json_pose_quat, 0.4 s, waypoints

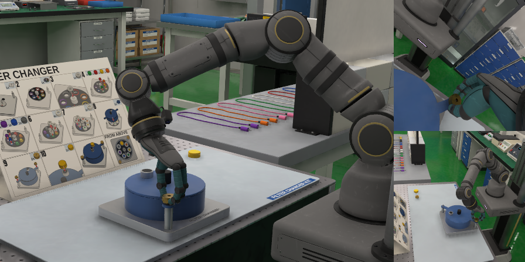R 336 296 101, 1 0 -100, -98 17 -1, 20, tips 13 23 104, 20 55 105, 5 55 105. Base. Camera -423 1173 537, 60 -76 -26, -77 -63 4
{"arm": {"position": [0.336, 0.296, 0.101], "rotation": [0.004, -0.642, 0.766, -0.005], "gripper": 0.020, "thumb": [0.013, 0.023, 0.104], "index": [0.020, 0.055, 0.105], "middle": [0.005, 0.055, 0.105]}, "base": [0.000, 0.000, 0.000]}

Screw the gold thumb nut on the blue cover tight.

{"arm": {"position": [0.336, 0.297, 0.101], "rotation": [0.004, -0.183, 0.983, -0.001], "gripper": 0.005, "thumb": [0.014, 0.038, 0.100], "index": [0.019, 0.048, 0.103], "middle": [0.005, 0.047, 0.102]}}
